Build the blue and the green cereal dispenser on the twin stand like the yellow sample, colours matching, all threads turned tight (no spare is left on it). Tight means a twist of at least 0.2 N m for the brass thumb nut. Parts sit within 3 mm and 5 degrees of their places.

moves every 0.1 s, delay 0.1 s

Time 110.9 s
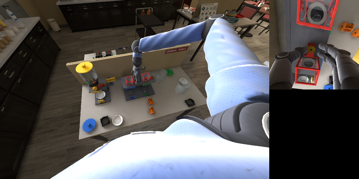C555 R505684403500600500536500407034t500468678i515524678m485524678e602557385 E485556

R510499517t500508499e505498498
R486498522t500502500e483502507
R466497511t500499500i500501500e469502512
R461499492e469504511
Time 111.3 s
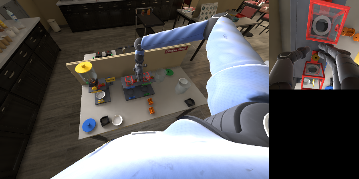C555 R507683410500600499536499407028t500476676i515524678m485529679e603555385 E485556

R473498477m500490497e485504505
R496499471i500498500m500489497e506502498
R514499482i500494499m500497499
R524498498i500498500m500500501
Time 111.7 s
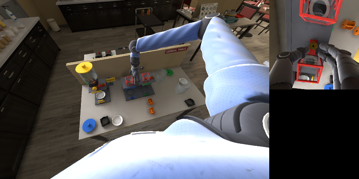C555 R501683402500600500536500407030t500472677i515526678m485523678e598555387 E485556

R531498507m500501500
R531500509t500509498m500501500
R510499517t500507499
R486498523t500502500
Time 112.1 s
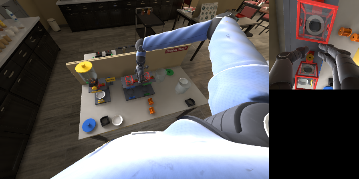C555 R511683405500600500536500407028t500474676i515525678m485524678e607555383 E485556

R466498511t500499500
R461499492e469503511
R473499476t500499500m500489498e485502505
R495499470m500489498e506500498
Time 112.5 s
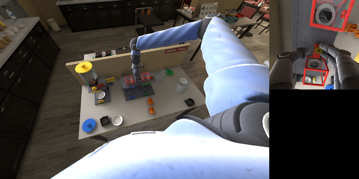C555 R500684407500600499536499407033t500474676i515531679m485529679e597557387 E485556

R514499482i500494498m500497499
R525498499i500498499
R531499507i500499500m500501500
R530500508t500508498
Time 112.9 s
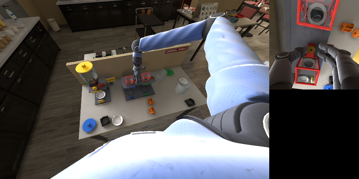C555 R506683403500600500536500407034t500468678i515524678m485523677e602556385 E485556

R510498516t500507499
R486498523t500502500
R466499511t500499500
R461499492e469503511
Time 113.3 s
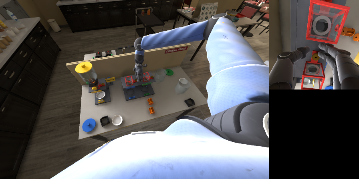C555 R506683410500600499536499407029t500476676i515524678m485530679e603556385 E485556

R474498477t500499500m500489498e485502505
R496498471m500490498e506500498
R514499482i500494498m500497499
R524498499i500498499m500500501
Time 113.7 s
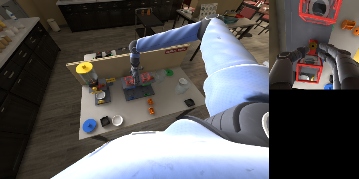C555 R501684402500600500536500407032t500470677i515525678m485523678e600557386 E485556

R531499507m500501500
R531500508t500508498
R510499516t500507499
R486498523t500502500
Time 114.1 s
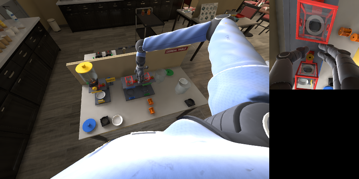C555 R511684405500600500536500407028t500474676i515524678m485524678e607556383 E485556

R466498511t500499500e469500512
R461499492
R473498477
R495498471m500490498
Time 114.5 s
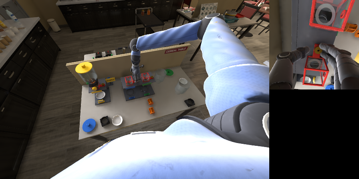C555 R500684407501600499536499407033t500474676i515530679m485529679e597557387 E485556

R514498482m500497500
R524499499m500499500
R531500507m500501500
R531500509t500508498m500501500e525498490
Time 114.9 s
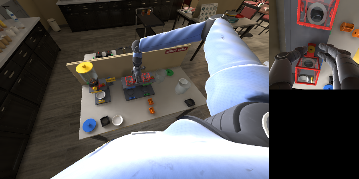C555 R505684403500600500536500407034t500468678i515524678m485524678e602557385 E485556

R511499516t500507499e505498498
R486498523t500502500e481499508
R466498511
R460499494t500498500
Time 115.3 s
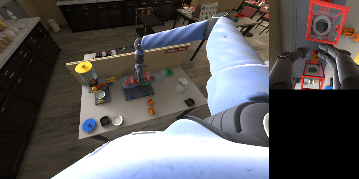C555 R505683410500600499536499407031t500475676i515524678m485534680e600555386 E485556

R470498491m500490498
R487498496t500499500i500498500m500488498
Ri500489498m500496499
Ri500486497m500499500
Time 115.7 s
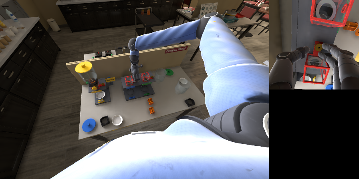C555 R498683408501600499536499407033t500474676i515535680m485524678e595556388 E485556

Ri500483497
R499499491i500481496m500501500
R503499477i500479495
R510499478i500481495
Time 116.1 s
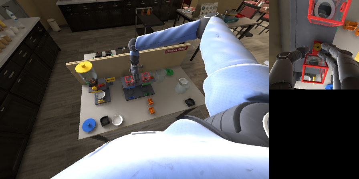C555 R499683405500600499536499407030t500474676i515528679m485524678e596556388 E485556

R520498493i500491497
R528498505i500504501e524497491
R535500507t500506499i500509503e528496489
R521500512t500507499i500509503
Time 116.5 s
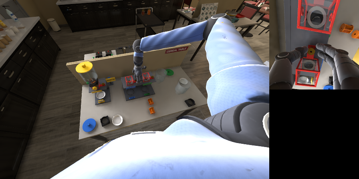C555 R508683404500600500536500407028t500470677i515517676m485524678e604557385 E485556

R496499522t500503500
R472498518t500501500
R460499500t500499500
R466498481m500494499
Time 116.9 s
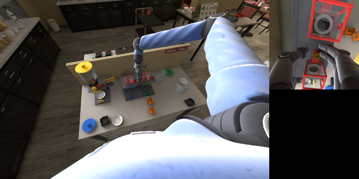C555 R504684410500600499536499407032t500475677i515524678m485535680e601556385 E485556

R487498470m500487498
R507498476e514501495
R521498493i500497499m500499500e520498493
R529499506e524498491
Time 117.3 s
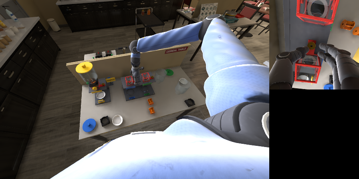C555 R501684402500600500536500407032t500469678i515525678m485523678e599558386 E485556

R534501507t500507498e528500489
R521499513t500508498
R496499522t500503499
R472497517t500500501
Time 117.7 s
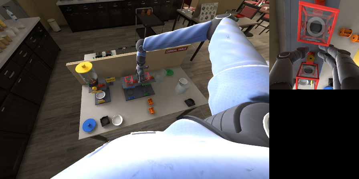C555 R509683409499600500536500407027t500475676i515524678m485524678e605556384 E485556

R459499499
R466498482t500499500
R487498471m500487497e497501501
R506497476m500495499
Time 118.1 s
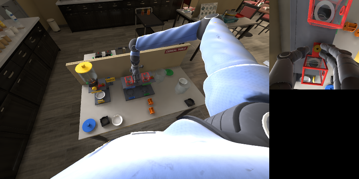C555 R499684405500600499536499407031t500474677i515529679m485527679e597557387 E485556

R521498492m500499500
R529499505
R535501508t500506499
R521501513t500507499
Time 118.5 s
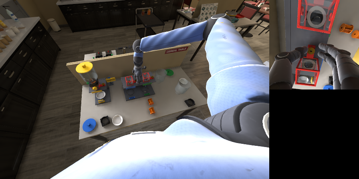C555 R508683404500600500536500407032t500470677i515524678m485524678e604556385 E485556

R496499523t500503500
R473498517t500501500e471500512
R460499499t500499500e465502513
R465498481e477504508
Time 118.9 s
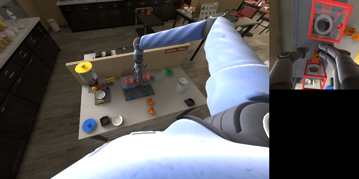C555 R505683410500600499536499407032t500475676i515524678m485534680e601555385 E485556

R486497471m500487497e497503501
R506498475m500494499e514504495
R521498493m500499499e522502492
R529499506m500501500e527498490
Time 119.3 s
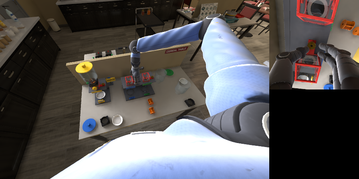C555 R501684402500600500536500407031t500470677i515525678m485523678e599558387 E485556

R535501508t500506499
R521501513
R496498523
R472498516t500501500
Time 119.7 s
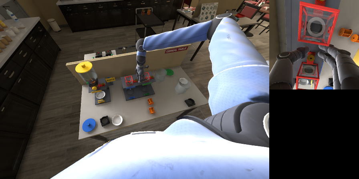C555 R510683407499600500536500407027t500475677i515524678m485524678e607556383 E485556

R460498499t500499500
R466498487501496500500m500494499
R489499486501491500500m500487497e494499502
R502499490501487501500m500492499e506496498
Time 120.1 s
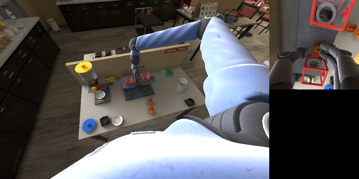C555 R500684406501600500542499409031t500474677i515529679m485526678e597557387 E485556

R506500495500484501500i500494499m500498500
R505501498500482500500i500495499m500501500
R502499499500482500500i500498500m500502500
R500499498500486500500i500501500
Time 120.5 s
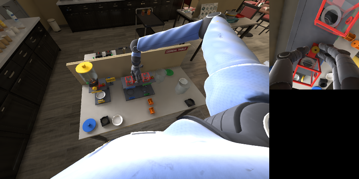C555 R502684406500600500564500423027t500474677i515523678m485524678e598555387 E485556

Ri500501500
hold
hold
R499499499
hold
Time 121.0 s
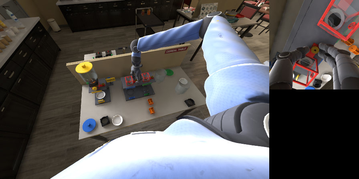C555 R502685406500600500568500427028t500474677i515524678m485524678e598555387 E485556

hold
R499499498
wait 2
Rt500501500i500499500
Rt500505500i500495500m500496500
hold
Rt500505500i500495500m500496500
Rt500505500i500494499m500495500
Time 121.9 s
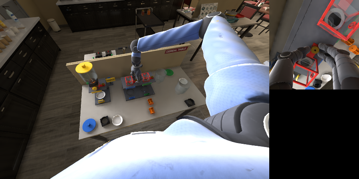C555 R502685405500600500568500427022t500477677i515523678m485522678e598555387 E485556

Rt500501500i500494499
Rt500499500i500493499m500500501
Rm500501500
Ri500492499
Ri500492499
Ri500491499
Ri500491499
Rt500502500i500494498m500499500
Rt500513495i500486494m500490497
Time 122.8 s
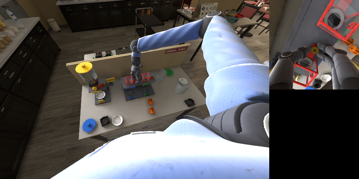C555 R502685405500600500568499427020t500478677i515519681m485521678e598555387 E485556

Rt500523490i500479490m500482493
Rt500528486i500472487m500478491
hold
R497498498500503501500i500472487
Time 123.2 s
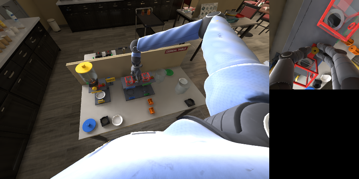C555 R502685405501600500568499427015t500481676i515518680m485518678e598555387 E485556

R497498498500509501500
R496498497501514501500
R495498496501516501500
R494498496500518502500
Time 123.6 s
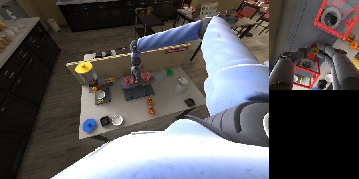C555 R502685405502600500556499417014t500481676i515516680m485519678e597556387 E485556

R493497496500519502500e503505499
R493497496500519502500e505506498
R492497496500519502500e505507498
R492497496500519503500t500527487i500478489m500477491e505506498
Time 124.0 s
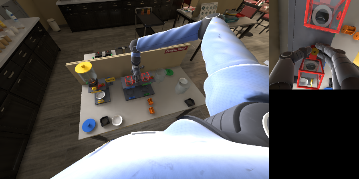C555 R502685405502600500536500407013t500481676i515513679m485520678e597558386 E485556

R491497497500519503500
R490497497500518503500
R489497497500515502500
R490497498500510502500
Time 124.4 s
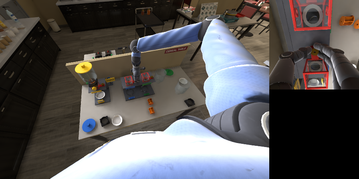C555 R502685405502600500510500400009t500481676i515505675m485521678e597559386 E485556

hold
R490497497501503502500
hold
hold
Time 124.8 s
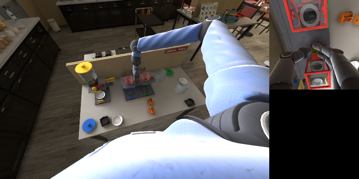C555 R502685405501600499506499400009t500482676i515504675m485522679e598559386 E485556

Rt500525488i500489494m500476490
R491497497t500512495i500495497m500488496
R492496497t500499500i500501500m500500501
R493496498t500498500i500502500m500502500
R494496498501500501500t500498500i500503500m500503500
R493497498500495501500t500497500i500504500m500504500
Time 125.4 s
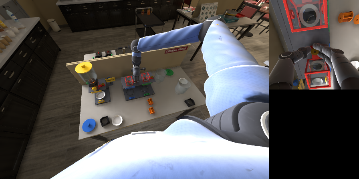C555 R503685405501600500505500400012t500479676i515505675m485523679e599559386 E485556

R493497498500490501500t500494500i500514501m500505499
R493497498500486501500i500520502m500502499
R493497497500484501500t500498500i500523503m500499499
R494497497500483500500i500521503
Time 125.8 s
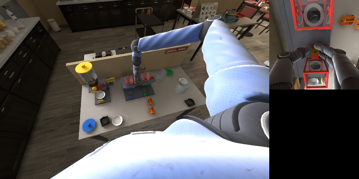C555 R502685405500600500519500402024t500474676i515513675m485527678e599559386 E485556

R499498498501483500500i500511502m500498500e498494501
R500499499501483500500i500499501
R500499499500483500500i500494500
R499499499500483500500i500493500
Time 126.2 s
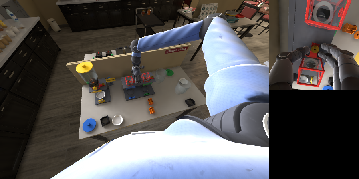C555 R502684405500600500543500410032t500474676i515532678m485525678e599556387 E485556

R499499499500483500500
R499499498500485500500
R499498498500488500500
R499498498500493500500
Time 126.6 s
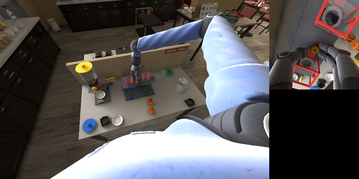C555 R502684405500600500565500424029t500474676i515525678m485525678e598555387 E485556

hold
hold
Rt500503501i500495500m500496500
Rt500504501i500494500m500495500
Ri500494500m500495500
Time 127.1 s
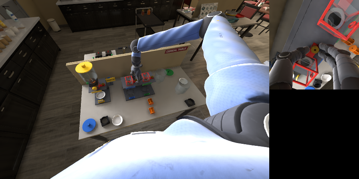C555 R502684405500600500568500427026t500475677i515524679m485523678e598555387 E485556

Rt500506500i500493499m500495500
Rt500506500i500492499m500495500
Rt500501500i500492499m500495500
Rt500500499i500491499m500499500
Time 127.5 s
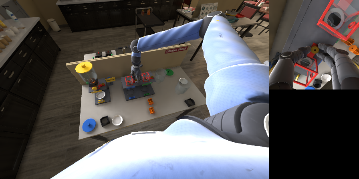C555 R502684405500600500568500427019t500479678i515522680m485519679e598555387 E485556

Ri500490498m500500499
Ri500490498
R498499499i500489498
hold
Ri500488497
Rt500511496i500486494m500493498
Rt500522491i500478490m500485494
Rt500529486i500471486m500478491
R497498498500506501500
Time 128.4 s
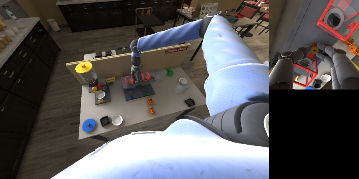C555 R502684405500600500568500427016t500479676i515518681m485517678e598555387 E485556

R496498497500512501500i500471486
R495498497500517501500
R494498496500519501500
R494498496500520502500
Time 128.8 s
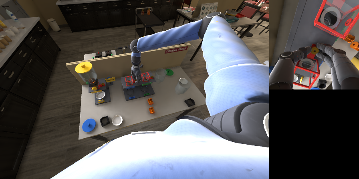C555 R502685405501600500557499418014t500480676i515516680m485518678e597556387 E485556

R493498496500520502500e505506498
R493497496500519502500e502505499
R491497497500515502500e502506499
R491497497500509502500e503505499
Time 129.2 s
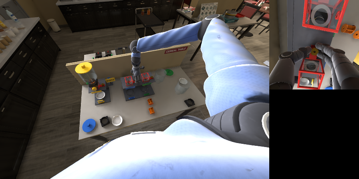C555 R502686405502600500531499405013t500480676i515512679m485520678e597558386 E485556

hold
R490497497500502503500
hold
R490497497500502503500
